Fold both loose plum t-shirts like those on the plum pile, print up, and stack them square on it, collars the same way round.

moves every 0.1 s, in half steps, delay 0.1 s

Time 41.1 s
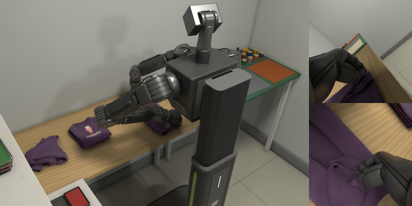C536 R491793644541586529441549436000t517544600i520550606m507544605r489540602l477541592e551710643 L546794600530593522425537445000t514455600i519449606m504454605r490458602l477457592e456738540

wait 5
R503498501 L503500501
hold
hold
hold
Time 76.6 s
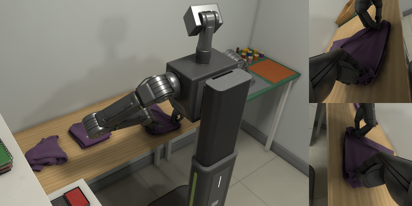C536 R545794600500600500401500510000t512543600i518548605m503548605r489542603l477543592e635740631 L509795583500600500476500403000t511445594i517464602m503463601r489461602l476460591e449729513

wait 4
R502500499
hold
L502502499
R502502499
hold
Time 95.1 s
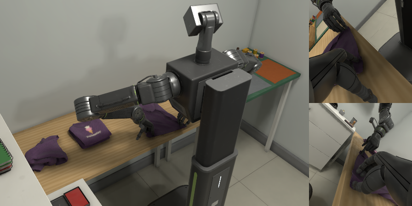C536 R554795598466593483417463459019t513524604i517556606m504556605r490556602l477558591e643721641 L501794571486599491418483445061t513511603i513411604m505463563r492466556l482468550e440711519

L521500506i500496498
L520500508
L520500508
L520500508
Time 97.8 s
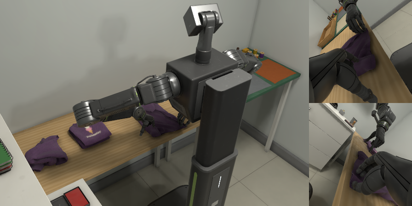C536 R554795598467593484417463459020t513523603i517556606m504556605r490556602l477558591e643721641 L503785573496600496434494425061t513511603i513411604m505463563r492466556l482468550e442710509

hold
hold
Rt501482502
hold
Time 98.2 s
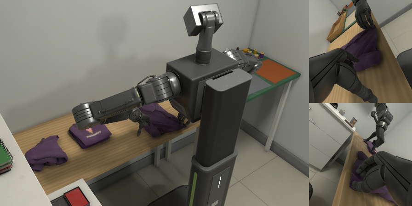C536 R554794598467593484417463459019t513524605i517556606m504556605r490556602l477558591e643721641 L499784573500600500444500417061t513511603i513411604m505463563r492466556l482468550e442708503

hold
R503508501
R503502501t500481501
R502500499504500494500
R502500499508500485500
R499504498513500476500t500485500
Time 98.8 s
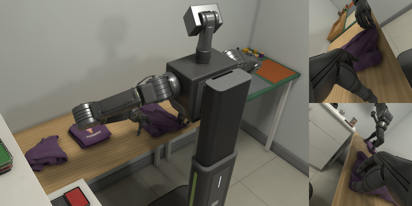C536 R554794598467593484416464459022t513521605i517556606m504556605r490556602l477558591e643721642 L499784573500600500444500417061t513511603i513411604m505463563r492466556l482468550e443708503

R499506498516500470500t500488500
R499508498517500467500t500491500
R499510498518500464500t500494500
R499514498517500467500t500497500
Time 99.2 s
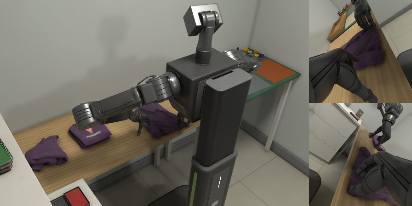C536 R554794598481598491412479457029t513514605i517556606m504556605r490556602l477558591e641722642 L499784573500600500444500417061t513511603i513411604m505463563r492466556l482468550e443708503

R497516499515500471500t500503499i500496499r500498500l500498500
R499514498511500481500t502522495i500489497m500496499r500494500l500493500
Rt503536488i500483494m500492497r500494500
R500508500503500496500t505542480i499480491m500489495
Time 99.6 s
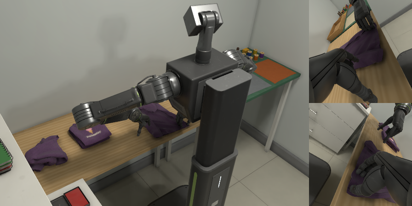C536 R554796598498600499410498456024t513517604i517552605m504555605r490554602l477556591e637726643 L499784573500600500444500417061t513511603i513411604m505463563r492466556l482468550e443708503

Rt503525487i499487494m500492497r500496500l500496500
Rt502514494i499491497m500496500r500496500l500497500
R502504499t501506498i500494499m500499501l500497500
Rt501502500i501495500m500500501r500497500l500497500
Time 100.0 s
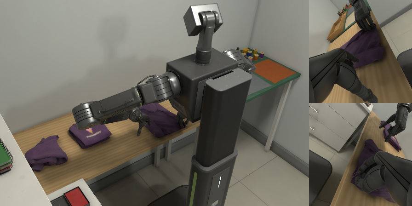C536 R554796598499600500410499456000t513535600i517547603m503548602r490549602l477550591e636727643 L499784573500600500444500417061t513511603i513411604m505463563r492466556l482468550e443708503

Rt500499501i500497500m500500501r500497500l500497500
R502504499t500498501i500498500r500497500l500497500
Rt500497501i500499500m500500501r500497500
Rt500497502l500498500
Rt500497502i500500501
Rt500497501i500501501m500501501
Rr500499500
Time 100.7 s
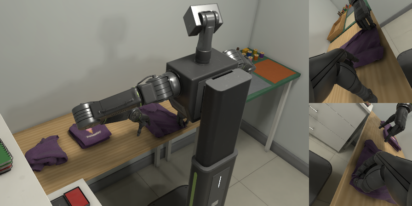C536 R554796598499600500410499456003t513531603i518545604m503547604r490543602l477545591e636727643 L499784573500600500444500417061t513511603i513411604m505463563r492466556l482468550e443708503

R503504501i500500501m500500501l500499500
Rr500499500
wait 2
R502504499t500499501i500501500
Ri500503500m500502500r500502500l500503501
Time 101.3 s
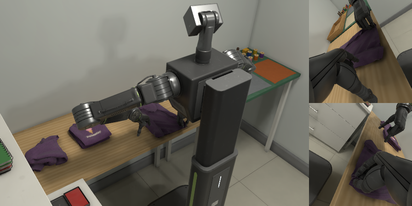C536 R554796598499600500410499456005t513529603i517545605m503547605r490542602l477543591e636727643 L499784573500600500444500417061t513511603i513411604m505463563r492466556l482468550e443708503

R501504497i500505500m500503500r500506500l499506500
R499504498i500506500m500504500r500510500l501506500
R496504497t499500501i500504501m500502501r500506500l500505500
Ri500503501l501504500
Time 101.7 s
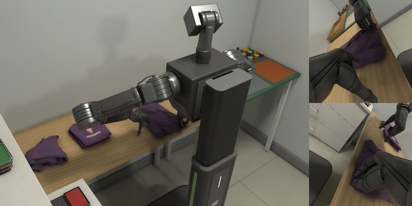C536 R554796598499600500410500456007t513529604i517548604m503549604r490549602l477549592e636727643 L499784573500600500444500417061t513511603i513411604m505463563r492466556l482468550e443708503

R496502495t500502500i500500501m500499501r500498500l500501500
R496504495t500506499i500499500m500499500r500494500l500495500
R494504496t501512496i500495498m500498499r500494500
Rt502518493i500492497m500496498l500495500
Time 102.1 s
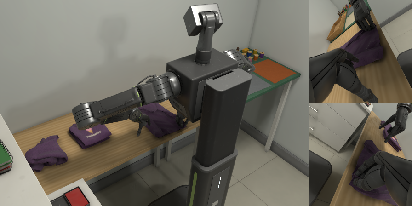C536 R553796598500600500410500456004t512531604i517547605m503548605r489547602l477549592e635727643 L499784573500600500444500417061t513511603i513411604m505463563r492466556l482468550e443708503

R496502497t502517493
Rt502515494r500499500
hold
R499504498r500499500
Rt502515494
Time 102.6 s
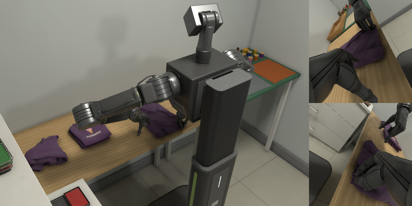C536 R552796597499600500410499456000t513534603i518546605m503547604r490543602l477545592e635728643 L499784573500600500444500417061t513511603i513411604m505463563r492466556l482468550e443708503

hold
hold
Rl500499500
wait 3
Li501500500m500499509r500501504l500500501
Li503500500m499489528r499499521l501502512
Li504500500m498463540r497477542l499492532
Li504500500m499451533r497450542l495465540
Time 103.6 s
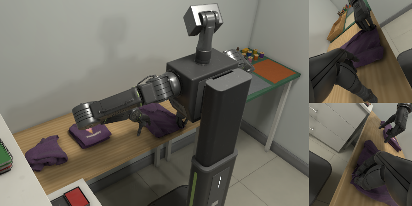C536 R552796597499600500410499456000t513534603i518546605m503547604r490543602l477544592e634728643 L499784573500600500444500417062t513511603i515411604m504460581r491468567l483469556e443708503

Lm500462516r499449526l493447526
Lm500479502r500467508
Lm500490499r501486499l498473494
Lr500492499l500489495
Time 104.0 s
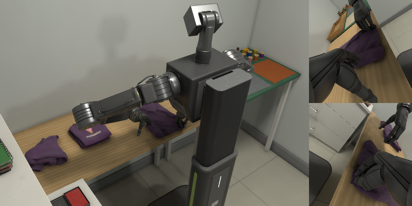C536 R552796597499600500410499456000t513534603i518546605m503547604r490543602l477544592e634728643 L499784573500600500444500417081t513511603i518411604m504416606r490417604l476419590e443708503

R499498498
R499490498500498500500
R496482497501496497500
R495474494503494496500i499492497
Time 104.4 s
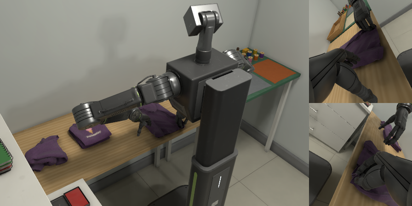C536 R552795597500600500411500455000t513534603i518547605m503547604r490543602l477544592e634728643 L499784573500600500444500417081t513511603i518411604m504410605r490410602l476412586e443708503

R489472492505492491500
R485470487507490488500
R477474485511490481500
R472480480514492478500
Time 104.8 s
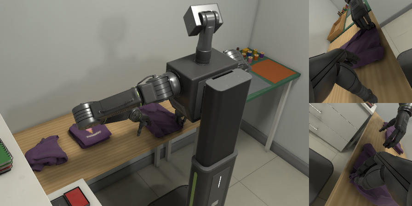C536 R551791596504600503413505451000t512535603i517547605m503547604r490543602l477544592e631728645 L499784573500600500444500417081t513511603i518411604m504410605r490410602l476412586e443708503

R467488478515494477500
R467500478515494477500
R470508479515496477500
R472516480514496478500
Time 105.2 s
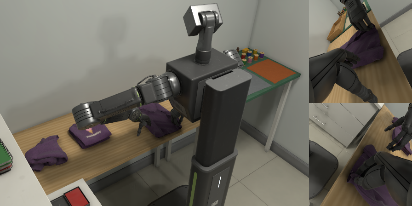C536 R546789594515598510416518449000t512535603i517547605m503547604r490543602l477544592e618734646 L499784573500600500444500417081t513511603i518411604m504410605r490410602l476412586e443708503

R476518483513498480500
R480520485510498484500e429516497
R485516487507500488500e444508499
hold
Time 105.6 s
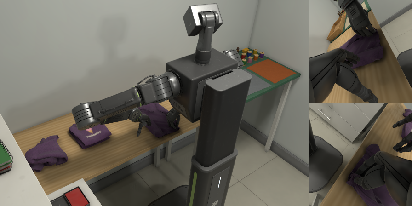C536 R542792591526595516419531450000t512535603i517547605m503547604r490543602l477544592e606739645 L499784573500600500444500417081t513511603i518411604m504410605r490410602l476412586e443708503

R496504497503500496500
hold
hold
hold
hold
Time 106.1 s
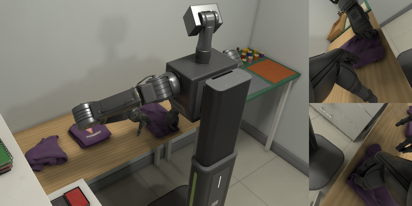C536 R541793591529594518420535450000t513535603i517547605m503547604r490543602l477544592e601739645 L499784573500600500444500417081t513511603i518411604m504410605r490410602l476412586e443708503

R501500497497500504500
R497500495496500506500t501510496i500494498m500498499r500501500l500502500
R497498495494500510500t501501499i500499499m500501500r500505500l500505500
R497498495493500512500t500494501i500503500m500503501r500508500l500507500
R500496496493500512500t500491501i500506500m500506501l500507500
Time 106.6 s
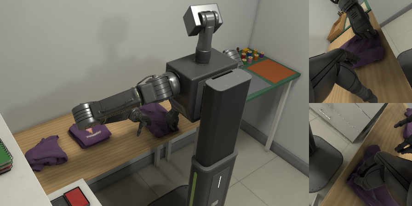C536 R541793590526595516419531450001t513534603i517547605m503548604r490546602l477547592e602739645 L499784573500600500444500417081t513511603i518411604m504410605r490410602l476412586e443708503

R501494497492500515500i500505501m500504501r500505500l500505500
R503490501489500519500t500493500i500506500m500505500r500505500l500506500
R505484502486500522500t500496500i500503500r500504500
R510472506483500528500t500498500
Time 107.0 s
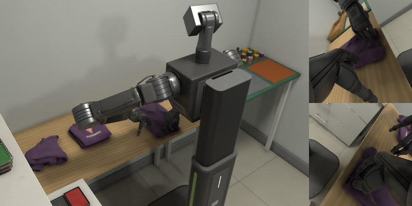C536 R540792590518598512417521448016t512525604i517554605m503553605r490553602l477554592e607738645 L499784573500600500444500417081t513511603i518411604m504410605r490410602l476412586e443708503

R514464511480500532500t500500501i500500501m501500500r500501500l500501500
R517468516483500528500t500501500i500499500m500499500
R521480521487500520500r500499500l500499500
R526490521t500501500m500499500
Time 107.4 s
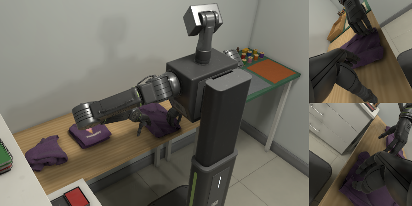C536 R541788591504600503415505447018t512524605i517554606m504554605r489555602l477556592e618734646 L499784573500600500444500417081t513511603i518411604m504410605r490410602l476412586e443708503

R529496524m500501500r500498500l500498500
R532498524t501505499i500498500m500499500r500499500
R532500524t500501500i500499500
R525500519t501506499i500498500
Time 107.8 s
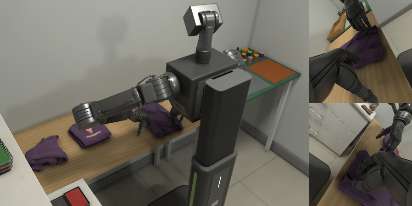C536 R546787595500600500415500447014t513527604i517553605m503554605r490553602l477555592e625729647 L499784573500600500444500417081t513511603i518411604m504410605r490410602l476412586e443708503

R516500510t500498500i500500501
hold
Ri500501500
hold
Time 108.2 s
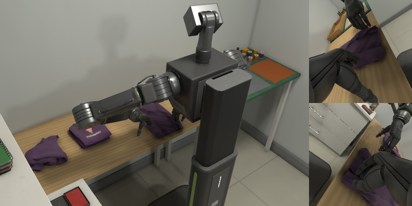C536 R548787597500600500415500447014t513527604i517553606m503553605r490553602l477554592e629726647 L499784573500600500444500417081t513511603i518411604m504410605r490410602l476412586e443708503

hold
R509500509496498506500t500498500i500502500m500502500r500502500l500502500
R516500519491498513500t500496500i500504500m500504500r500504500l500504500
R520500528487500520500l500504500
R521500530485500523500i500503500m500503500r500503500l500504500
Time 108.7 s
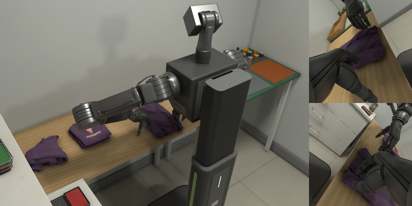C536 R549787598497600498416497446018t513524604i517554605m503554605r490555602l477556592e631724647 L499784573500600500444500417081t513511603i518411604m504410605r490410602l476412586e443708503

R519502526481500529500t500498500i500502500m500502500r500503500
R515506522478500533500t500497500i500503500m500503500r500503500l500503500
R510512515478500533500
R503518510480502532500e419432566
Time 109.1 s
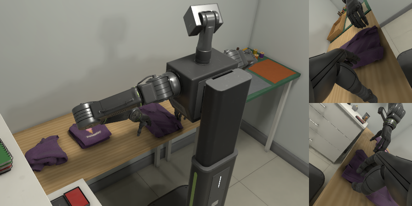C536 R551787601486598490417483446023t513522604i517557605m503557605r489558602l476560592e637717647 L499784573500600500444500417081t513511603i518411604m504410605r490410602l476412586e443708503

R505524520485504528500t500498500i500502500m500502500r500502500l500502500e389430574
R508528525487504524500e405452555
R512526521489502519500e440482527
R511516508491500513500
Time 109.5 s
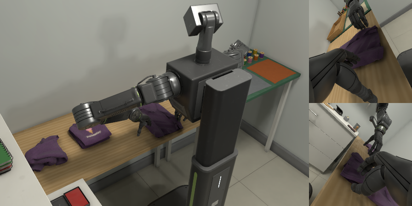C536 R551790603467592479422461451029t512519604i517560605m503560605r489561602l476562592e625708657 L499784573500600500444500417081t513511603i518411604m504410605r490410602l476412586e443708503

hold
hold
hold
hold
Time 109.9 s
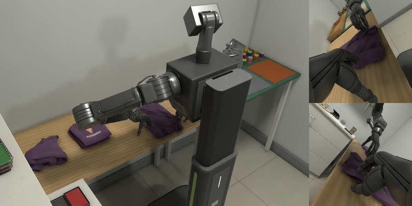C536 R552792604461589476425454453030t512518604i517561605m503561605r489561602l476563592e622708658 L499784573500600500444500417081t513511603i518411604m504410605r490410602l476412586e443708503

hold
R493502499498500501500
R487504500497500504500e491510500
R479506499e488516499
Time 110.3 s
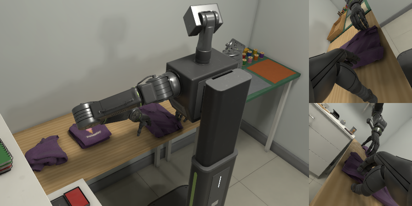C536 R551793605461589475425454453030t512518604i517561605m503561605r489561602l476563592e621708658 L499784573500600500444500417081t513511603i518411604m504410605r490410602l476412586e443708503

R476504496497500504500e492518497
R474502493e496520495
R474500488499500503500e499522494
R476498483e503524492
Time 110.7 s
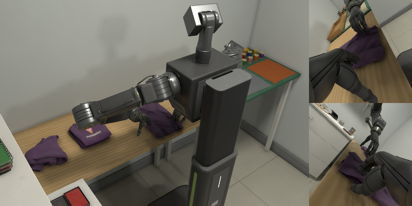C536 R548793604460588474426452453030t512518604i517561605m503561605r489561602l476563592e620710658 L499784573500600500444500417081t513511603i518411604m504410605r490410602l476412586e443708503

R480498481e505524491
R486498485e505518493
hold
hold
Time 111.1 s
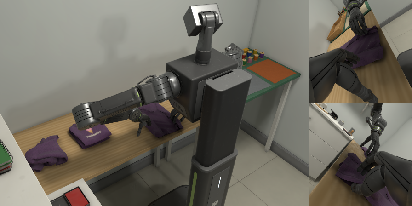C536 R544793602459588474426452453030t512518604i517561605m503561605r489561602l476563592e620714657 L499784573500600500444500417081t513511603i518411604m504410605r490410602l476412586e443708503

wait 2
R503500501t500502500i500498500m500498500r500498500l500498500
R504500500t500503500m500499500r500494500l500495500
R505500502t500501500m500498500r500497500l500498500e509502496
R505500502t500504500i500495500m500495500r500495500l501496500e511502495
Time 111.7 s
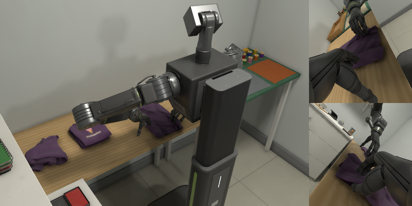C536 R544793602459588474426452453028t513520604i517560605m503560605r489559602l476561592e621714656 L499784573500600500444500417081t513511603i518411604m504410605r490410602l476412586e443708503

R505500502e513504494
R507502501i500495500m500495500r500495500l500495500
R505502502t500503500i500496500m500496500
R505500502t500503500i500495500m500495500r500496500l500495500
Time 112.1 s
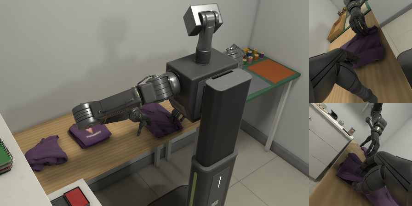C536 R545793602459588474426452453019t513523604i517555605m503555605r489554602l477557592e622715655 L499784573500600500444500417081t513511603i518411604m504410605r490410602l476412586e443708503

R505500502
R505500502t500503500i500495500m500495500r500496500l500496500
R505500502t500503500e507502496
R507500501t500503500i500495500m500495500r500495500l500495500e509502496
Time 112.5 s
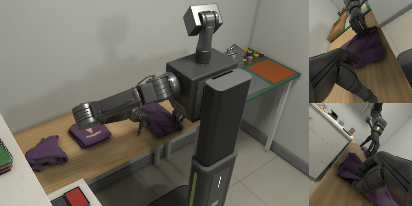C536 R546794603459588474426452453012t513526604i517550605m503550605r489550602l477552592e623714655 L499784573500600500444500417081t513511603i518411604m504410605r490410602l476412586e443708503

R507500501t500504500i500494500m500495500r500494500l500494500e505500497
R507500501t500504500i500494500m500495500r500494500
Rt500504500i500493499m500495500r500494500l500494500
R503500501t500504500i500493498m500495500r500494499l500494500
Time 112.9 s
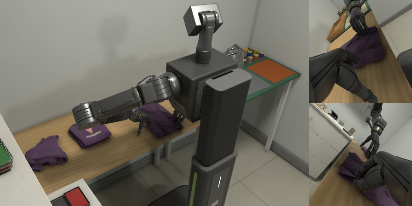C536 R546794603459588474426452453003t513529604i518545606m503544605r489544603l476546592e624714655 L499784573500600500444500417081t513511603i518411604m504410605r490410602l476412586e443708503

Rt500505500m500494500
Rt500507499
Rt500507498m501497498r500499500
Rt501515496i499492497m501494497
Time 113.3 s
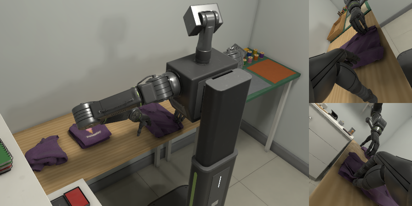C536 R547794603459588474426452453000t512529606i518542605m503541607r489539602l476540592e624714655 L499784573500600500444500417081t513511603i518411604m504410605r490410602l476412586e443708503

Rt502521492i498488495m501492495
Rt502523491
Ri498487494
hold
hold
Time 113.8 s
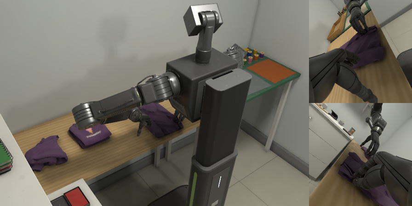C536 R547794603459588474426452453000t513530605i519541605m501541606r489538602l476540592e624714655 L499784573500600500444500417081t513511603i518411604m504410605r490410602l476412586e443708503

hold
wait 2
R505492502503500496500
R512482505506500490500
R515474508509500487500
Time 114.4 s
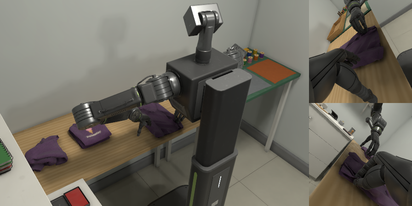C536 R547794603459588474426452453000t511530605i515542605m501541606r489538602l476540592e624714655 L499784573500600500444500417081t513511603i518411604m504410605r490410602l476412586e443708503

R515468508510500484500
R509464505513500480500
R502460499515500477500
R495458494519500471500
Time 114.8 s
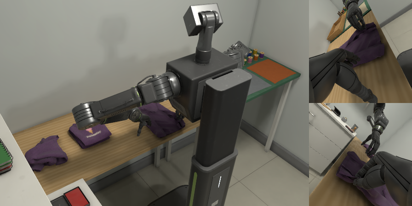C536 R549790605466591478423459451000t511530605i515542605m501541606r489538602l476540592e628709655 L499784573500600500444500417081t513511603i518411604m504410605r490410602l476412586e443708503

R491460491522500467500
R485470487525500464500
R476482483526500463500
R466492476525500461500
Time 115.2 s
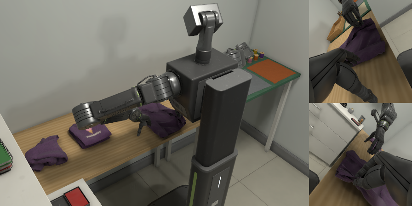C536 R548784604481597487418477448000t512530605i515542605m502541606r489538602l476540592e632711653 L499784573500600500444500417081t513511603i518411604m504410605r490410602l476412586e443708503

R460498473525502461500
R457504472525502464500
R459508471524500468500
R462514472522500472500
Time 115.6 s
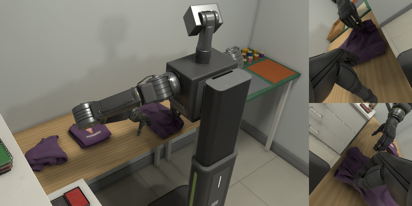C536 R543784601505600502416505447000t512530605i515542605m502540606r489538602l476540592e618718655 L499784573500600500444500417081t513511603i518411604m504410605r490410602l476412586e443708503

R464518473520500472500
R467524474518500473500
R469526477517500476500
R472528480515500480500
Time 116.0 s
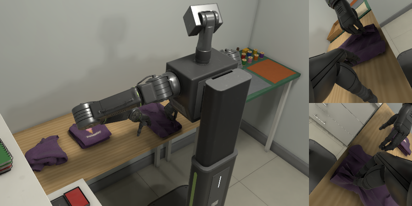C536 R538786597520597512418524448000t512530605i515542605m502540606r489538602l476540592e600724655 L499784573500600500444500417081t513511603i518411604m504410605r490410602l476412586e443708503

R476528483514500482500
R481528485512500483500e431512482
R485526487510500484500e435504485
R489518492e453498490
